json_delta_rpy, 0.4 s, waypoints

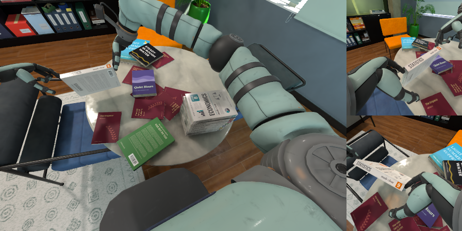R 596 -12 942, -51 48 -71, 84 12 -53, 42, tips 13 3 104, 11 77 105, 5 37 63. L 584 185 929, -28 -61 -74, -95 26 14, 40, tips 12 -3 105, 12 -75 105, 5 -37 62. Base. Head -24 49. Camera 169 -41 1265, 42 -26 -87, -39 -92 8

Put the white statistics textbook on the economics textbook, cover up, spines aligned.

{"right": {"position": {"x": -9.2, "y": 3.9, "z": 90.0}, "rotation": {"roll": 0.8, "pitch": 0.2, "yaw": 0.8}, "grip": 0.50, "thumb": {"thumb_x": 0.0, "thumb_y": 0.1, "thumb_z": 0.0}, "index": {"index_x": 7.0, "index_y": -4.6, "index_z": 1.0}, "middle": {"middle_x": 0.0, "middle_y": 0.0, "middle_z": 0.1}}, "left": {"position": {"x": -13.1, "y": -5.3, "z": 90.0}, "rotation": {"roll": -0.7, "pitch": 0.1, "yaw": -0.9}, "grip": 0.51, "thumb": {"thumb_x": 0.0, "thumb_y": 0.1, "thumb_z": 0.0}, "index": {"index_x": 6.3, "index_y": -4.9, "index_z": 1.0}, "middle": {"middle_x": 0.0, "middle_y": 0.0, "middle_z": 0.1}}, "head": {"pan": 0.1, "tilt": 0.0}}
